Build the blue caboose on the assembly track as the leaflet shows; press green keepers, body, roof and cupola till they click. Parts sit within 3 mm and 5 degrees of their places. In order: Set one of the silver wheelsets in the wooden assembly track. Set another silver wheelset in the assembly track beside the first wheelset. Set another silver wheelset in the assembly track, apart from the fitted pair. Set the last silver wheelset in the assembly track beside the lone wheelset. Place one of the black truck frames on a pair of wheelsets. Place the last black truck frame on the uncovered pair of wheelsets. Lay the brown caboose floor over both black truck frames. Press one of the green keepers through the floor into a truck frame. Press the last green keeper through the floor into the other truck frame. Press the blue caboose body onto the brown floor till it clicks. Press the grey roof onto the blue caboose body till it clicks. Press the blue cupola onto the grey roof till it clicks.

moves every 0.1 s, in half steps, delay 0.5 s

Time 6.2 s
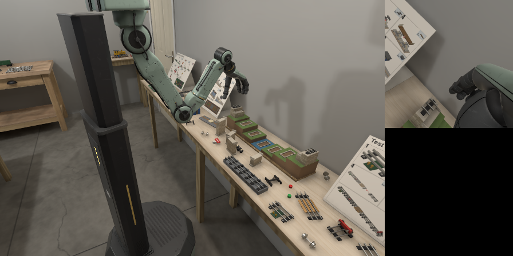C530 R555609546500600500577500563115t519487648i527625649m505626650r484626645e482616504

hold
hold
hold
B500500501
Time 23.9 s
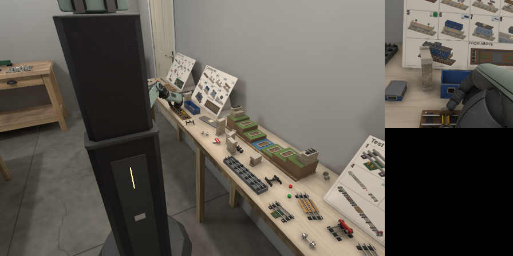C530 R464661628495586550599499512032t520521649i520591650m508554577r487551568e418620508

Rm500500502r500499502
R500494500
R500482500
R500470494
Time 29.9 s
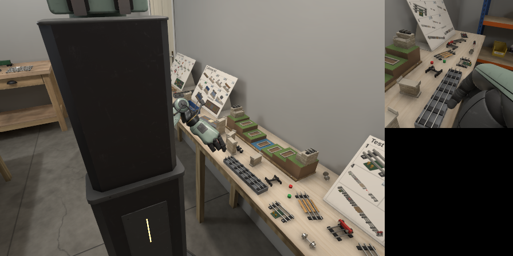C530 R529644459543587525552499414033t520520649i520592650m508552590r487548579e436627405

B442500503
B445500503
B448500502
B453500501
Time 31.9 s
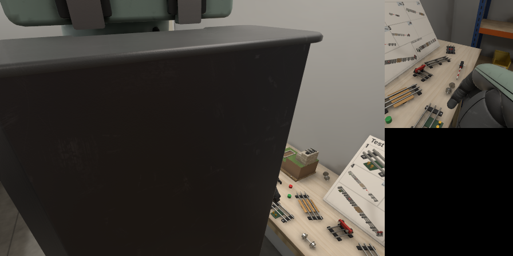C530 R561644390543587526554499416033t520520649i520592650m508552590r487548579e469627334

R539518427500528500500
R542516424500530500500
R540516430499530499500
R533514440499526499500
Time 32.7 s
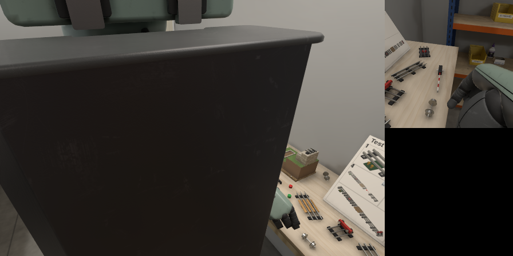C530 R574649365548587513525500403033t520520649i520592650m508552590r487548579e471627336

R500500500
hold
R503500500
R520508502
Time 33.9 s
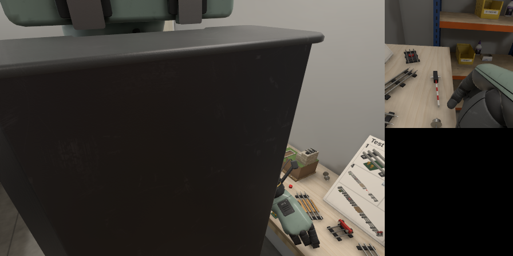C530 R587657359550586506513499401033t520520649i520592650m508552590r487548579e479627341

R500514500t500509500i500492500
Rt500510500i501490500
R499502499t500503500i500498500m500500499
Rt500505499i501495499m500500497r500501497
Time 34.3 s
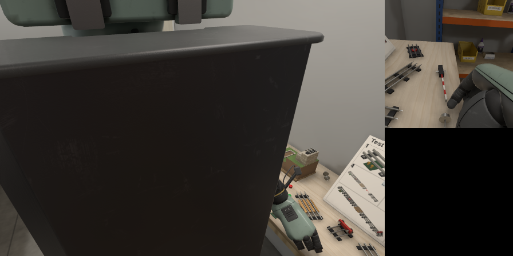C530 R589663359550586506513499401033t520520649i520592650m508552590r487548579e480627342

Rt500506499i501494499m500499496r500500496
Rt499508499i500492499m500500496
Ri500493499m500500496r500500497
Rt499509499i500492499m500500496r500500497
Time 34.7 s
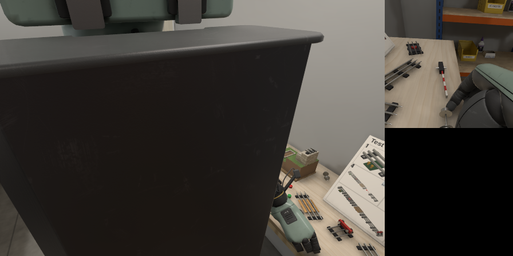C530 R589665359550586506513500401024t520526649i520586650m508552589r487548579e480627342

Rt499509498m500500496r500500497
Rm500500496r500501497
Rm500500496r500501497
hold
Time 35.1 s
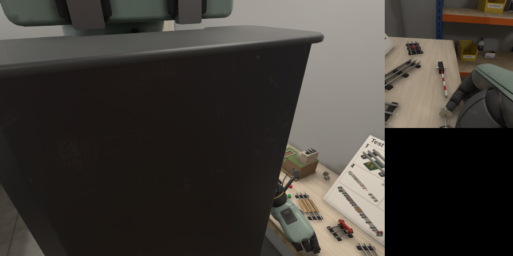C530 R589665359550586506513500401023t521526649i520586650m508552585r487548575e480627342

Rm500501497r500501497
R500498500
R500486500
R501470501t500507499i501493499m500501499r500501499
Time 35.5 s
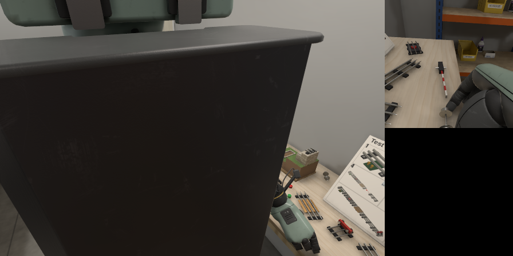C530 R589665359550586506513500401023t520527649i519586650m508552579r487549571e480627342

R499452504t500504499i501496499m500501501r500501501
R493440513500498500500m500500503r500500502
R480448541500490500500m500499504r500499503
R468464571500480500500i500495499r500499503
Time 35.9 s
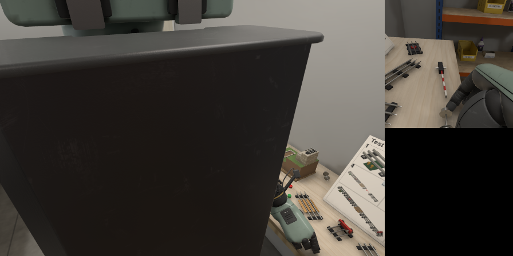C530 R589664359550587506513499401023t519527649i519586650m508553577r487550568e480627342

R458480587500476500500t500506499i500494499r500499501
R455490593500476500500t501507499i501493499
R455494593500474500500t501508499m500501499r500501498
R455496593501474501500i501492499m500501497r500501498
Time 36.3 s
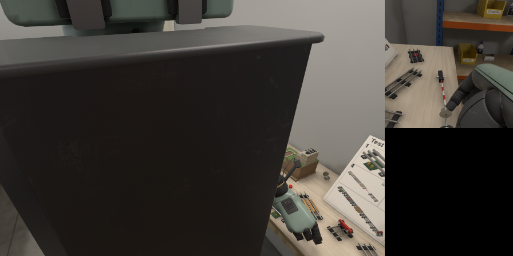C530 R587653363550586508516500401024t519526648i520586650m508553579r487551570e480627343

R454498594501474501500r500501498
R454498594501474501500m500500497r500501498
R454496594501474501500
R457496594501474501500
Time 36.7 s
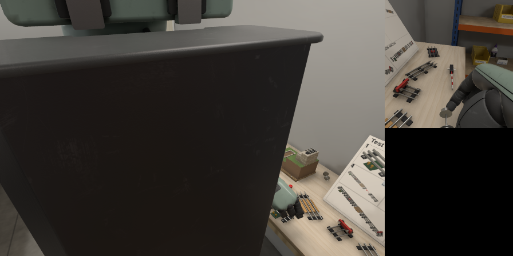C530 R577649384548586516534499406024t520527648i520586650m508553580r487550571e478627344

R457496594501474501500
R454496594501474501500
R454496594501474501500
R455496596501474501500
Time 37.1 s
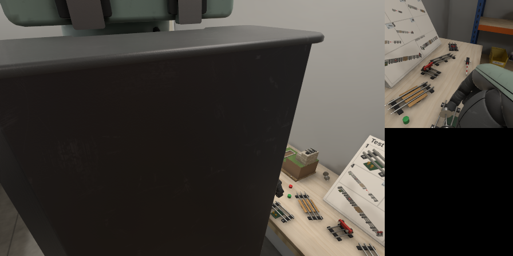C530 R567648405544586525551499414024t520527649i520586650m508554576r487552568e478626347

R455496596501474501500
R455496596501474501500
R457496594501474501500
R455496593501474501500
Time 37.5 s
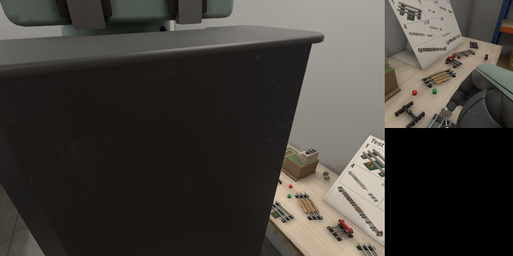C530 R557647426538587532566499425024t520527649i520586650m508553576r487552568e478626353

R455496593500472500500
R455494593500474500500
R455494596501474501500
R458496593501474501500
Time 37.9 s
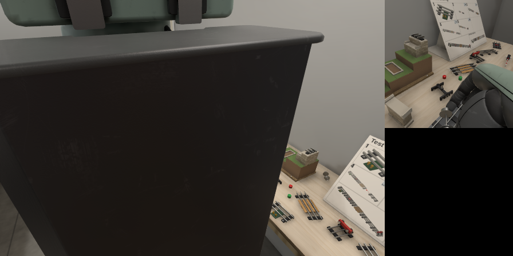C530 R547646447531587539579499439024t520527649i520586650m508553576r487552568e479624362

R462496583501478501500
R465496571501480501500
R473496557501484501500
R480498541501488501500
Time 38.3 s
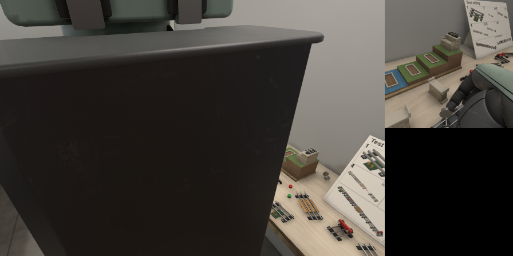C530 R537645468523587544590499456024t520527649i520586650m508553576r487552568e478621372

R489498523
hold
R500500500501498499500
hold
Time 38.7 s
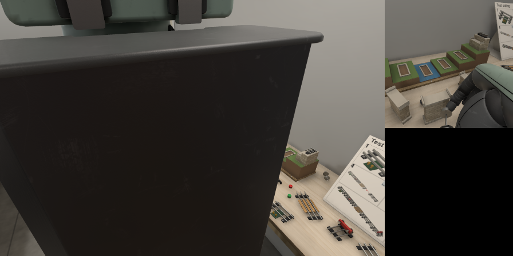C530 R529644485516587547595499469024t520527649i520586650m508553576r487552568e477617381

hold
hold
B504500500
B512500500
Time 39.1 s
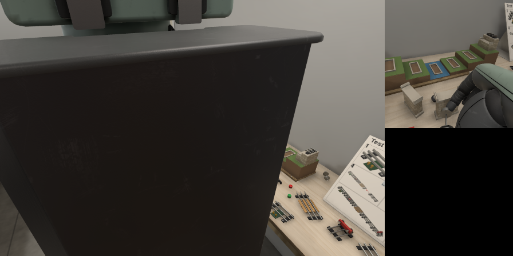C530 R527644488515587548596499472024t520527649i520586650m508553576r487552568e477616382

B520500500
B528500500
B535500500
B542500499
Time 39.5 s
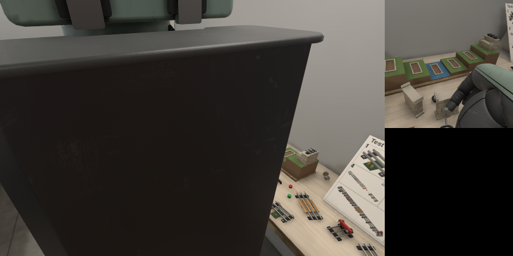C530 R527644488515587548596499472024t520527649i520586650m508553576r487552568e477616383

R500500500 B547500499
B552500499
B556500499
B559500499
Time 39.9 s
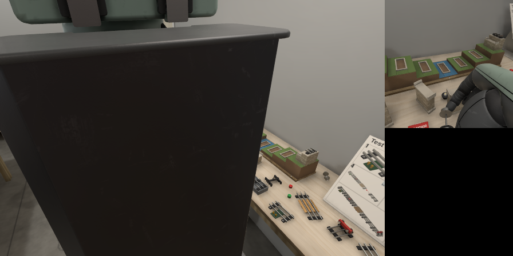C530 R522644499515586548596499472024t520527649i520586650m508553576r487552568e472616393

B560500500
B561500500
B561500499
B559500499
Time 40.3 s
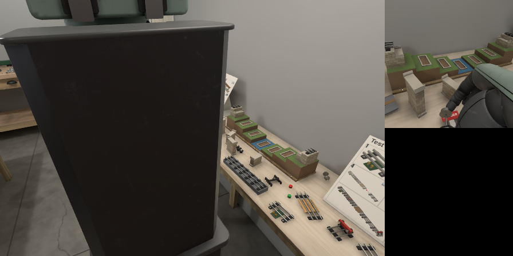C530 R513644519515586548596499472024t520527649i520586650m508553576r487552568e462616414

B555500499
B551500499
B547500499
B541500500
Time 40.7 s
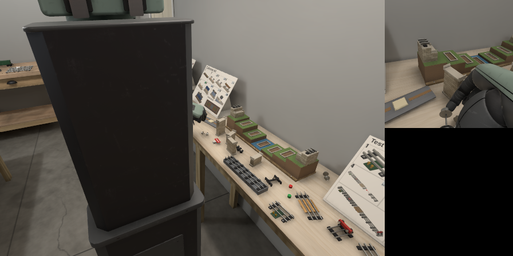C530 R501644544515587548596499472024t520527649i520586650m508553576r487552568e450616438

B534500500
B527500500
B519500500
B510500500
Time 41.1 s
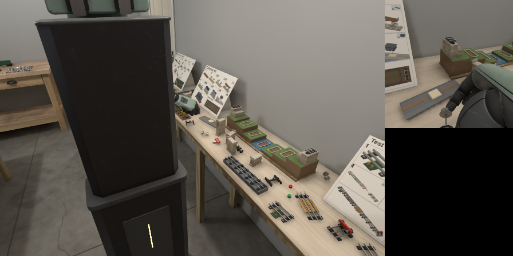C530 R492644564515587548596499472024t520527649i520586650m508553576r487552568e441616459

hold
hold
hold
hold
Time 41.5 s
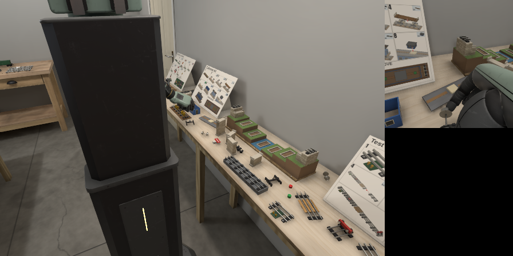C530 R486645576515587548596499472024t520527649i520586650m508553576r487552568e435616470

hold
R491504521500494500500
R481506546500488500500
R474508566500484500500
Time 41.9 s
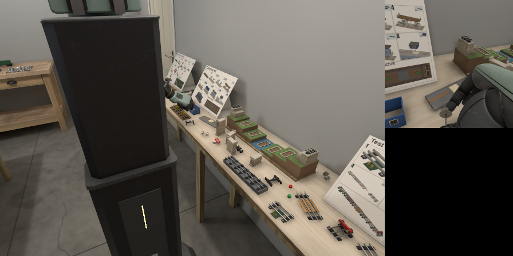C530 R486644576515587548596499472024t520527649i520586650m508553576r487552568e435616471

R467510579500480500500
R464512587500478500500
R462510593500476500500
R460510594501476501500
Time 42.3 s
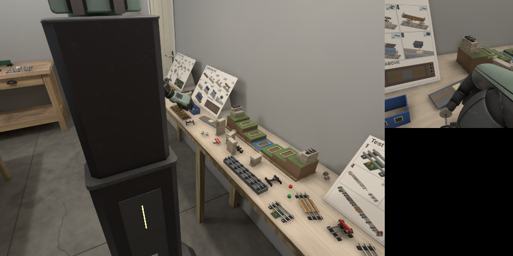C530 R484645581513587548597499476024t520527649i520586650m508553576r487552568e435615474

R461512590501476501500
R466514583503478500500
R471516572503480500500
R483526542500488500500
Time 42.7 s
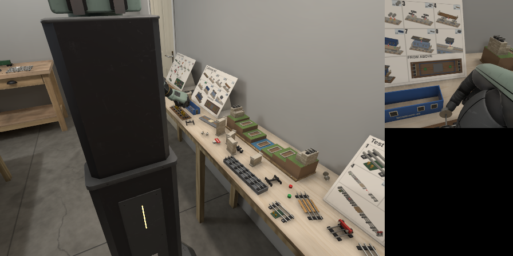C530 R476648600505587549600499492024t520527649i520586650m508553576r487552568e434608485

R493532516
R497522503501498501500
hold
hold
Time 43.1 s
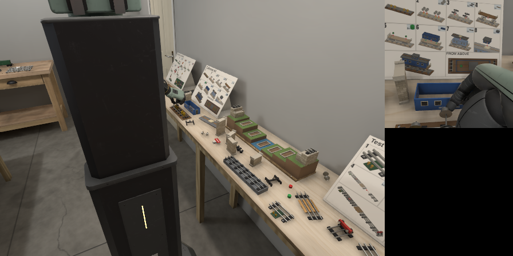C530 R468652620496587550600499510024t520527649i520586650m508553576r487552568e434596498

hold
R501508499501500499500
R501516499
R499520499501500499500
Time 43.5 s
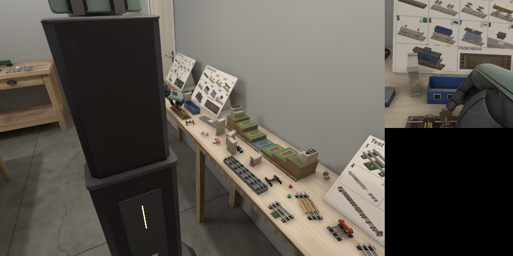C530 R467656621495587550599499511024t520527649i520586650m508553576r487552568e434594501

R500516500
R500514500
R500512500
hold
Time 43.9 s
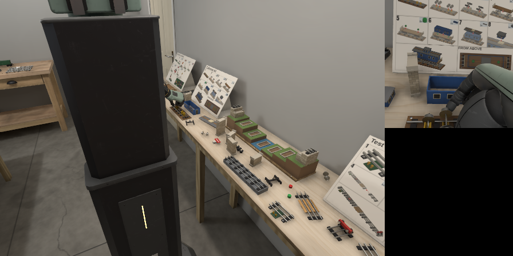C530 R467658621496586550599499511024t520527649i520586650m508553576r487552568e434594501

hold
Rt501506499i501494499
Rt500502500i500498500
Rt500499500i500501500
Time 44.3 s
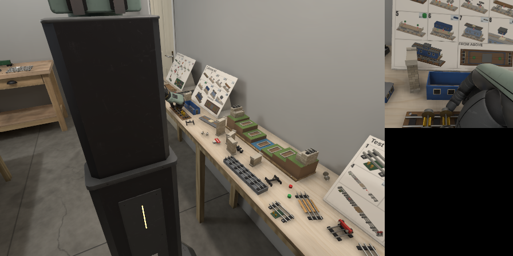C530 R467661621496586551599498511024t520527649i520586650m508553576r487552568e434593502

hold
Rt500499500i500501500
Rt500499500i500501500
Rt500497500i500503500
Rt499495500i500505500m500499504r500499503
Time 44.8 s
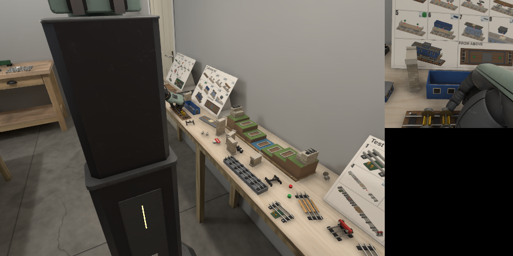C530 R467661621496586551599498511025t520526649i519586650m508553576r487552568e434593502

Rm500500507r500497507
R500500500i500502500m500500507r500497508
Rm500500507r500498507
Rm500500506r500500505
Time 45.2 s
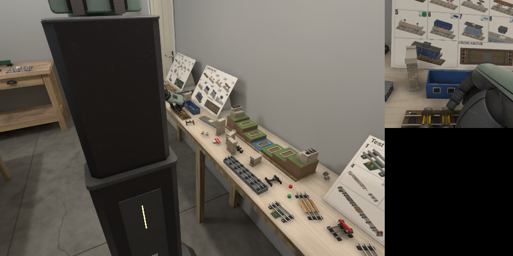C530 R467661621496586551599498511028t520524649i519588650m508553576r487552568e434593502

Rm500499505r500500503
Rr500500502
R500498500
R500488500m500500501
